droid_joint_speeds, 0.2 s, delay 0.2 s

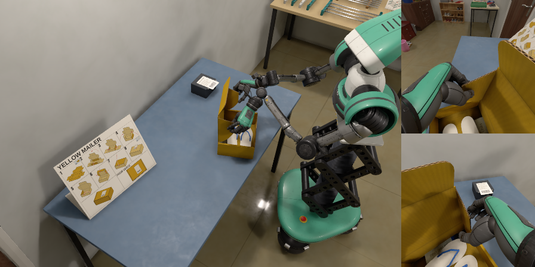R joints 33 21 -37 110 -3 -88 102, 566 -103 208, 46 38 -80, 62 -79 -2, 41, tips 15 18 124, 21 74 125, 4 75 125, -13 76 122, -27 78 109. L joints 39 2 -38 89 -29 -109 123, 580 116 206, 60 0 -80, -1 -100 0, 0, tips 15 -39 124, 19 -51 126, 4 -52 124, -12 -51 121, -28 -49 109. Torso joints 316. Base. Camera 550 1300 1462, 10 -66 -74, -99 -15 0

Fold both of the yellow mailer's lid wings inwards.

[-0.32, 0.12, -0.16, 0.25, -0.51, 0.22, 0.34, 0.59, 0.000, 0.000, 0.000, 0.004, 0.008, -0.002, 0.000, 0.000, 0.000, 0.000, 0.000, 0.000, 0.000, 0.000, 0.000, -0.32, 0.19, -0.12, 0.37, -0.17, 0.24, 0.24, 1.00, 0.000, 0.000, 0.000, 0.000, 0.000, 0.000, 0.000, 0.000, 0.000, 0.000, 0.000, 0.000, 0.000, 0.000, 0.000, 0.000, 0.000, 0.000, 0.00]
